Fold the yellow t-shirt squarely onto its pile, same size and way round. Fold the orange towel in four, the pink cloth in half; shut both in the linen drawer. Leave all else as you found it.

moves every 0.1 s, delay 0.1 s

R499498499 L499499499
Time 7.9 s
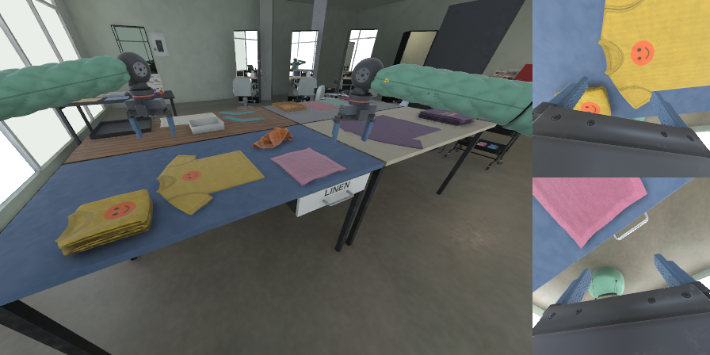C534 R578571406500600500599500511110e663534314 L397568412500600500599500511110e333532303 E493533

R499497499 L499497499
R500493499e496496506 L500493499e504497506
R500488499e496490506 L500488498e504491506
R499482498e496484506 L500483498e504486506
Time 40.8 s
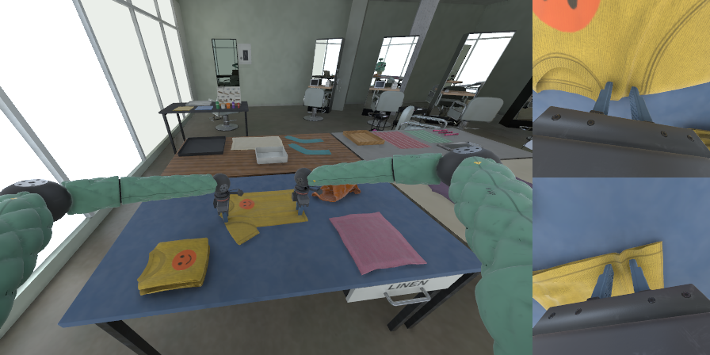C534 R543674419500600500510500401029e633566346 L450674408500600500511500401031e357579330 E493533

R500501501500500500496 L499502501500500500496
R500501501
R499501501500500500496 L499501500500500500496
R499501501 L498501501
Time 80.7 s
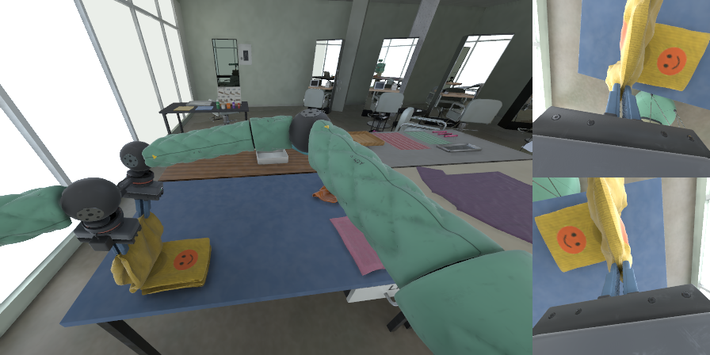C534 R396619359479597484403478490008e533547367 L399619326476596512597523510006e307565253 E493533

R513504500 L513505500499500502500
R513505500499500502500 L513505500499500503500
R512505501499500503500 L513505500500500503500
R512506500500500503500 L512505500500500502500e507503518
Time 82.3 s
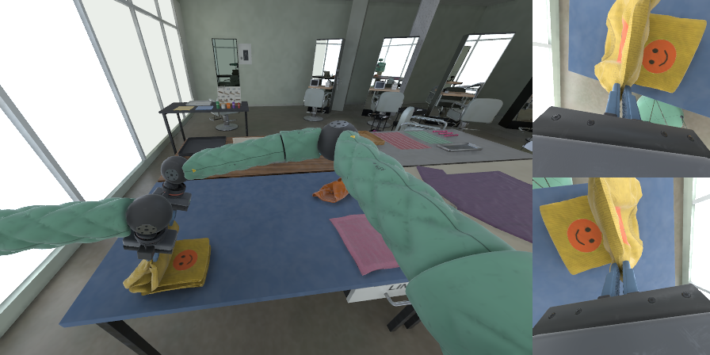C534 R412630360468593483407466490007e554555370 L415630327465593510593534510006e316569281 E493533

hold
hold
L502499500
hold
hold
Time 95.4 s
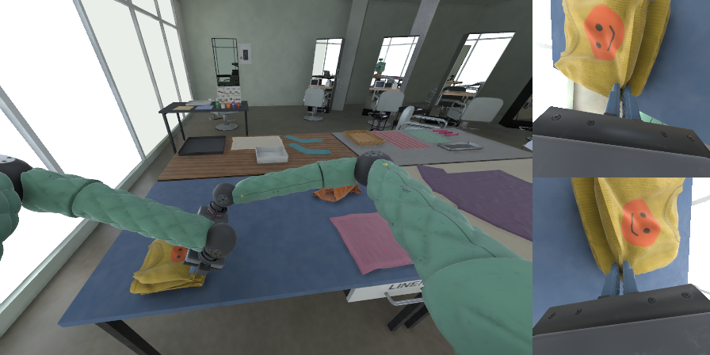C534 R435654363449584480416447491007e585578366 L439654330446584509584553509006e353560327 E493533

R504500500 L504500500500499501500
R505500500500501501500 L505501500
R505501500500501502500 L505501500500500501500
R505501499 L505501500499500502500
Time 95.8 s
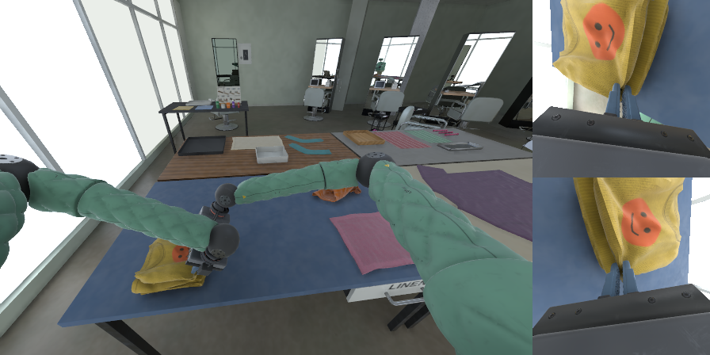C534 R436655363448583480416446491007e587579366 L440655331445583508584554510006e354561328 E493533

R505500499500500501500 L504500500
R503500499500500501500 L504500499
R502499499
hold
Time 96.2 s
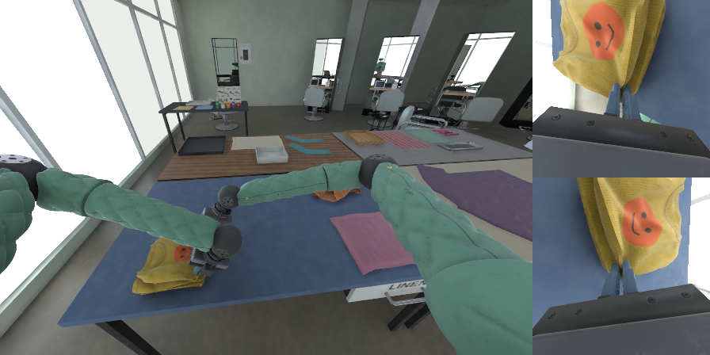C534 R438656364446582481417444491007e589580365 L441655331444582507583556509006e356562330 E493533

hold
hold
R501499499
hold
R500499499
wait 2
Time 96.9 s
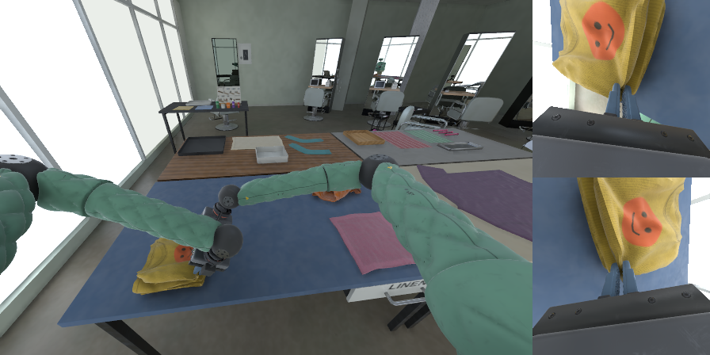C534 R438656364446582481418444491007e589580365 L441655331444582507583555509006e357562330 E493533

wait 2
R502498499500500500505 L501498500500500501503
R502498499500500500510 L501498500500501501511
hold
R501498498500499500509 L501498499501500500509
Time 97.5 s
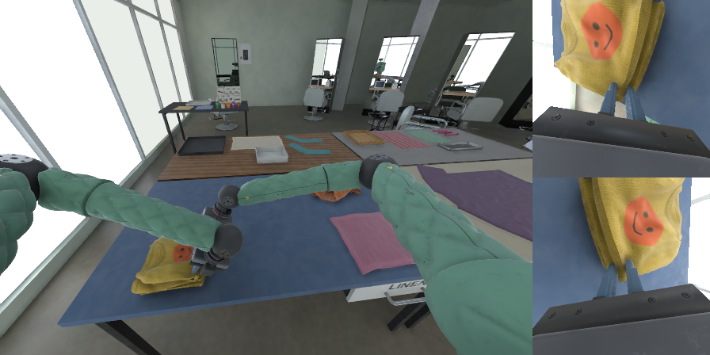C534 R438656364446582480417444492017e590580365 L441655331443582508582556509017e357562331 E493533

R501497498
R501497499 L501498499
hold
hold
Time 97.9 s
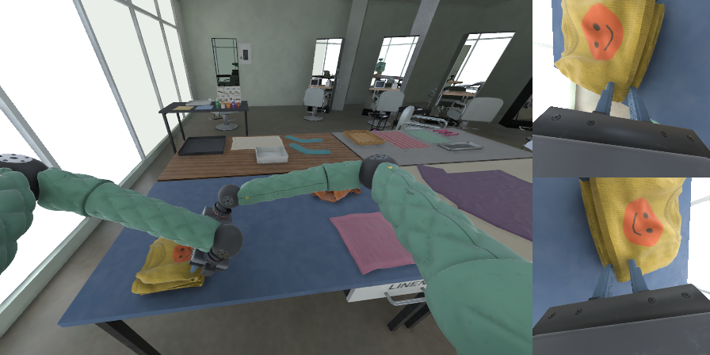C534 R438655363447582480417444491026e590580365 L441655331443582508582556509026e357562331 E493533

hold
R502497499 L503498499
R503496499e500499500 L504496499
R506494500e503499499 L506494498e507492505
R507491501500500500503 L508491498500500500503e511487507
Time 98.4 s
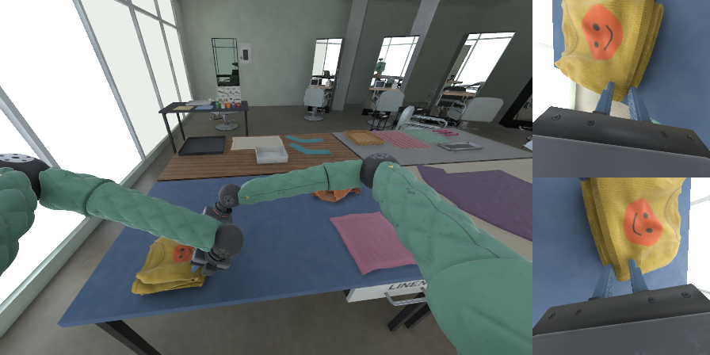C534 R439655363447582480418444491026e590580365 L442655331443582508582556509026e358562331 E493533

R509490501 L509489499e510489506
R509488501501500500504 L509488500499500500503e507492504
R510486501 L510487500e509484506
R510485501500500499504 L511485500500500499504e513474507
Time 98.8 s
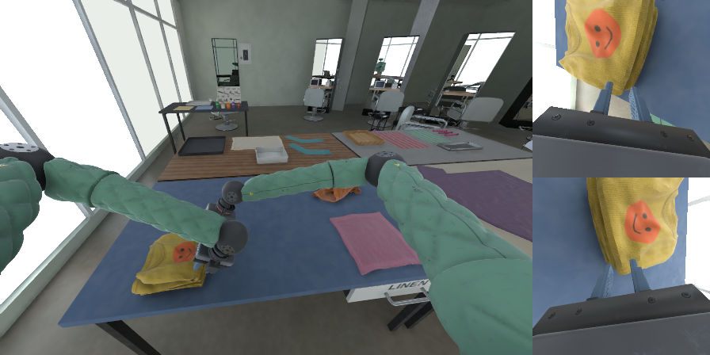C534 R442650364447582480418444490030e593577364 L446650331443582508582556509030e361556333 E493533

R511483501500500496500 L512483500501500496500e507477502
R513482501501500493504 L512482500501500494504
R513478501501500492500 L513478501501500492500
R513478501501501493500 L513478501501500492500
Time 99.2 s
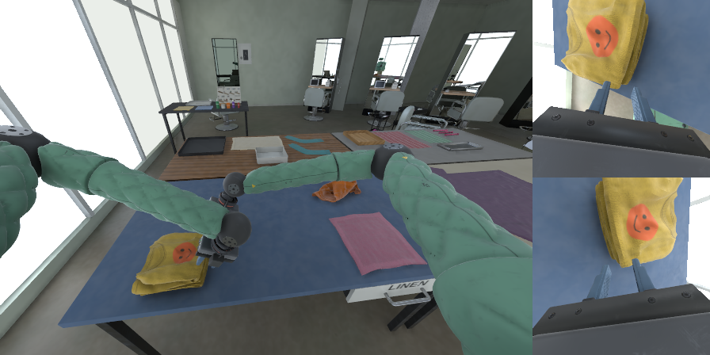C534 R447644365452586481414450490038e595571364 L450644331449586509586550509038e364548334 E493533

R511479501501500494500 L512480502501500494500
R509484501500500495500 L510485502501500496500
R506491500 L506491500500500498500
L502497499
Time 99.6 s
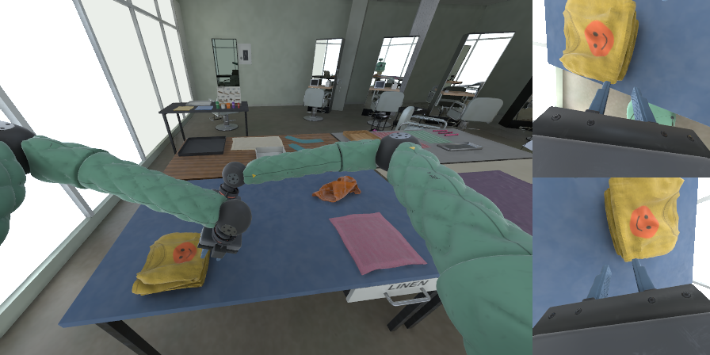C534 R451636366460590482410457491038e597563364 L455636332456589510590543510038e362544333 E493533

hold
hold
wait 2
R500499498
L500499498
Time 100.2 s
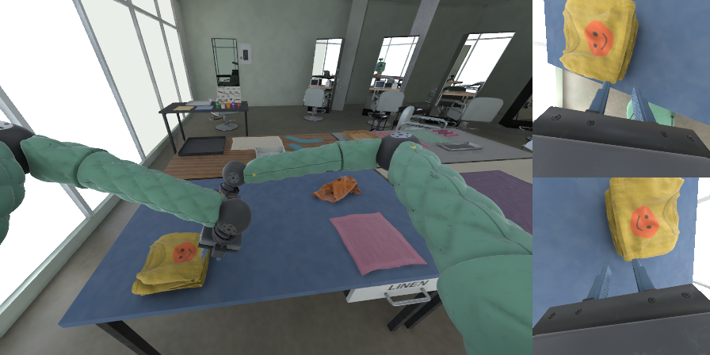C534 R452636366460590481410458491038e597562364 L455636332456590509590543509038e362544332 E493533

R500498499
R500498499
hold
hold
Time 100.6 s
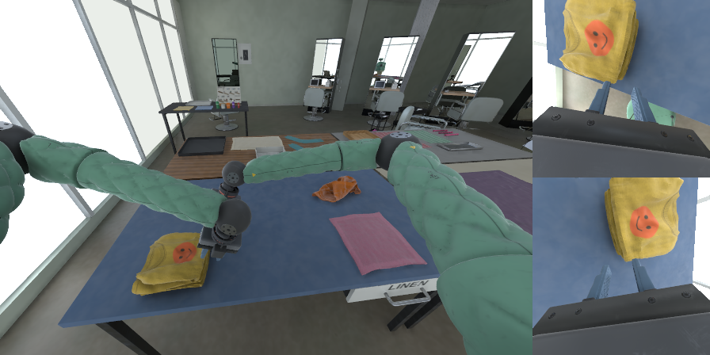C534 R451636366460590481410458491038e597562364 L455637332456590509590543509038e362544332 E493533

R493499502502500497503 L495499495499499497504
R484499505504500494507 L488499490497499494507
R472499508505501490500 L479500485494499491500
R466500511506501487504e441482510 L475501482493498489508e452510460
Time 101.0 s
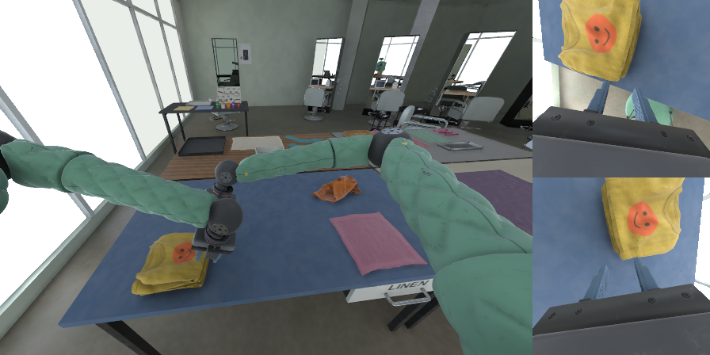C534 R446637368465592485408463489045e590560365 L451637329462592506592538509045e355545328 E493533

R464500511506501486500e435481507 L472502481493497487500e450513452
R467501510507501487504e436485504 L473503482492497487504e452514449
R470502509507501487500e437489501 L475504483492498487500
R472502509507501487500e437491498 L477504484493498488500
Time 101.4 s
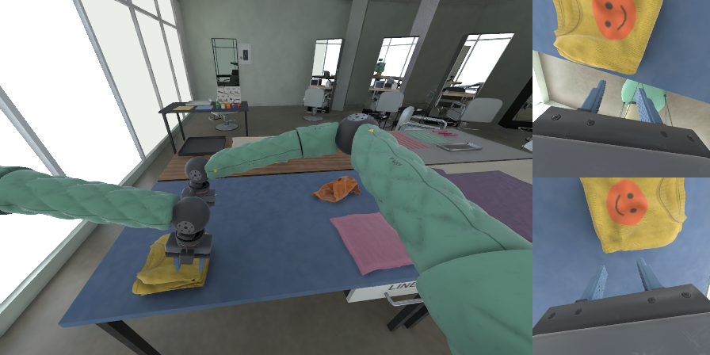C534 R432638373485599493402484488053e566550369 L440638322480598493597521509053e336550309 E493533

R473503508505501489500e443496496 L477505486494498490500
R474504506504501492500 L476506487494498492500
R473507506 L473508487496499494500
R473510505501500499500 L472511486498499496500
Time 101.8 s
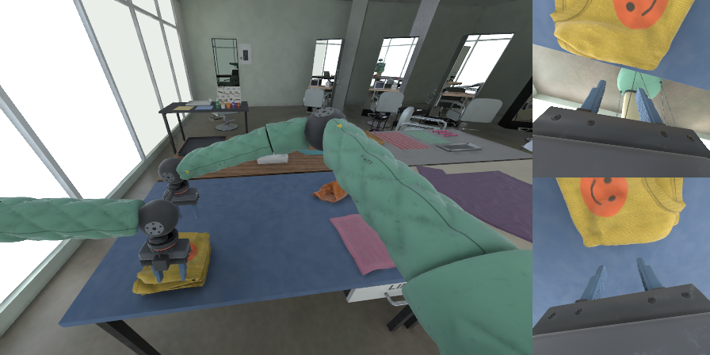C534 R420640377500600500401500489053e543546368 L429641317495598484599507510053e320555287 E493533

R474512504 L473513487498500497500
R475514504 L473514488498500497500
R481515502 L478515491499499497500e489508467
R486515501 L484515494499499497500
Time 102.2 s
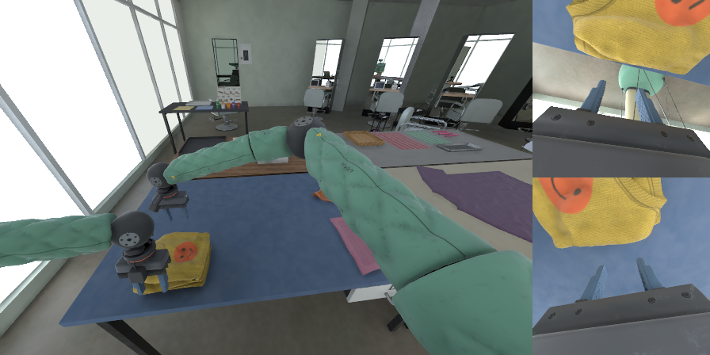C534 R409646380500600500401500489053e530552367 L417648312500598481599502511053e311561267 E493533

R491515501 L490514496499500498500
R495515499 L494514498
R497514499 L496515499
R498514498 L497515499
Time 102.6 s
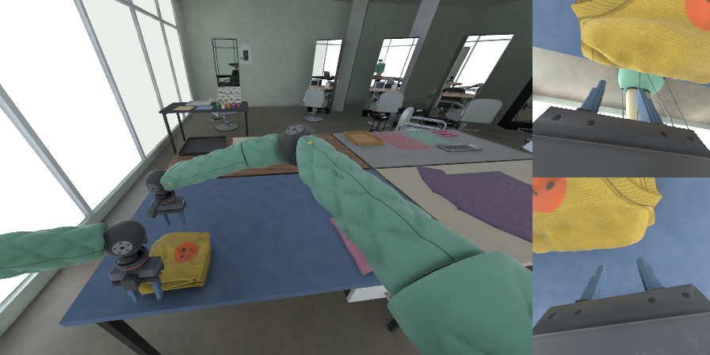C534 R405653380500600500401500489053e525557366 L413654311503598480599499511053e309563260 E493533

R498515498 L498515498
R499515498 L499515498
R500512498 L500512499
R501508499 L500509499
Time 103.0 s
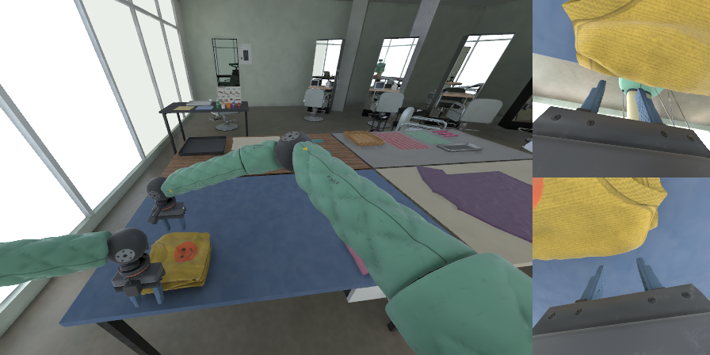C534 R404661380500600500401500489053e523561365 L411662311503598480599499511053e309566260 E493533

R501504499
hold
hold
L501499500
hold
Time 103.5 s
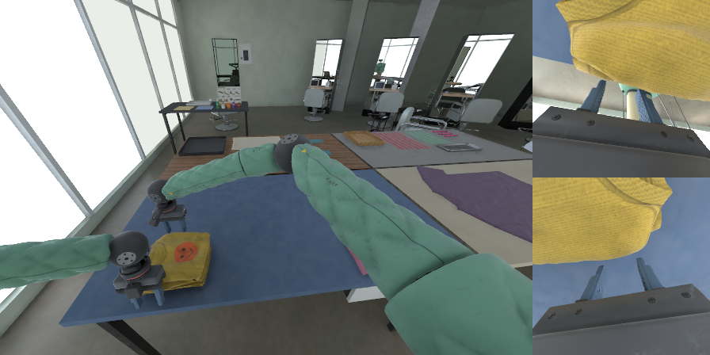C534 R404663380500600500401500489053e522563365 L411664311503598480599500511053e309567260 E493533

hold
R502498500
L502498500
hold
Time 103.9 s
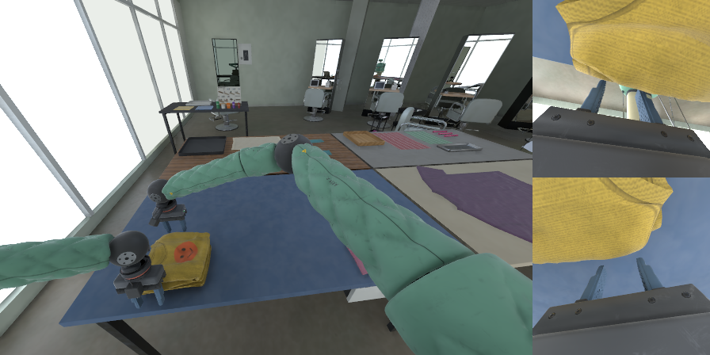C534 R404663380500600500401500489053e522563365 L411664311503598480599499511053e309567260 E493533

hold
R501498499
hold
R501498498
R501498497 L501499501
R502498495 L501498502e502496506
R503498493 L501498503e502497506
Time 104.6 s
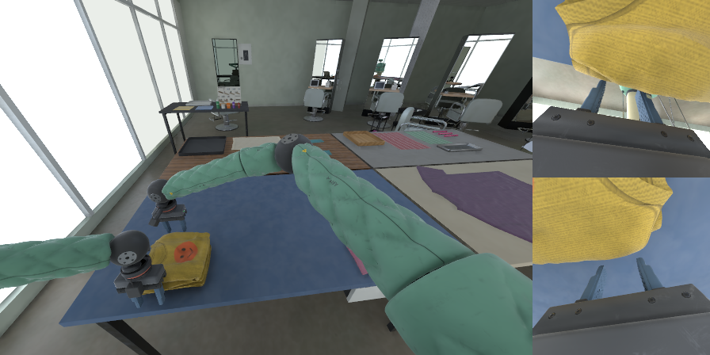C534 R404662379500600500401500489053e523563365 L411664311503598480599499511053e309567261 E493533

R503498492 L501498504
R502499492 L500499503
R501498492 L500498504
R502499491 L500499504
